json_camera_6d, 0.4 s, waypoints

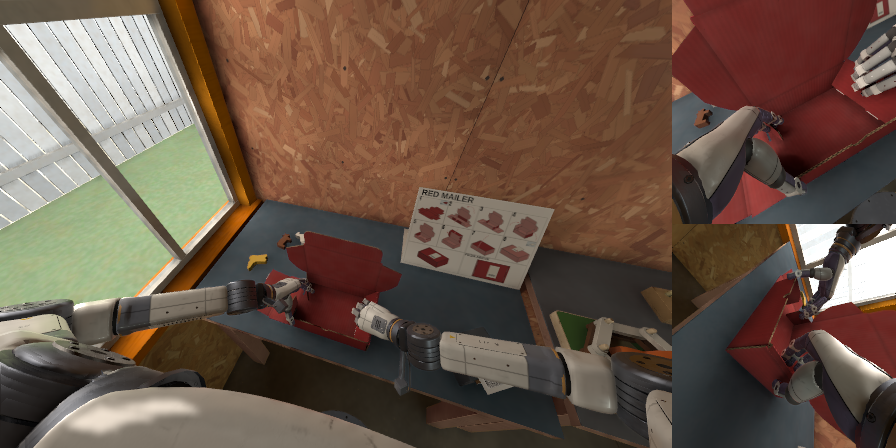R 104 291 685, 9 23 97, -95 -28 15, 28, tips 15 28 124, 21 68 126, 4 74 125, -12 69 121, -28 68 109. L -108 258 710, 32 76 57, -42 65 -63, 96, tips 16 10 123, 21 -105 125, 5 -107 125, -13 -106 122, -28 -104 103. Camera 748, 0 -70 -72
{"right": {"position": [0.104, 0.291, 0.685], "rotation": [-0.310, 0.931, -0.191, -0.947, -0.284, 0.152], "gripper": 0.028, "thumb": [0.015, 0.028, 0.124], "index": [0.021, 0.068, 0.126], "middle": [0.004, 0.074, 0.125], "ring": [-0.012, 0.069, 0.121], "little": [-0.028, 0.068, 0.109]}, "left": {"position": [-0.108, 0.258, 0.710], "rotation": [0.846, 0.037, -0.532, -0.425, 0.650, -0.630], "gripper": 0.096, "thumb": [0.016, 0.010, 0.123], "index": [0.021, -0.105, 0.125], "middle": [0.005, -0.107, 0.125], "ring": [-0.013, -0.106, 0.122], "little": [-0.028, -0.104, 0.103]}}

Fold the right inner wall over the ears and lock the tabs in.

{"right": {"position": [0.108, 0.290, 0.693], "rotation": [-0.235, 0.970, 0.061, -0.968, -0.239, 0.069], "gripper": 0.006, "thumb": [0.016, 0.039, 0.121], "index": [0.021, 0.059, 0.123], "middle": [0.004, 0.071, 0.124], "ring": [-0.012, 0.068, 0.121], "little": [-0.028, 0.067, 0.109]}, "left": {"position": [-0.109, 0.262, 0.712], "rotation": [0.842, 0.021, -0.540, -0.427, 0.636, -0.642], "gripper": 0.086, "thumb": [0.013, 0.007, 0.124], "index": [0.021, -0.105, 0.125], "middle": [-0.009, -0.089, 0.126], "ring": [0.007, -0.114, 0.117], "little": [-0.028, -0.105, 0.102]}}
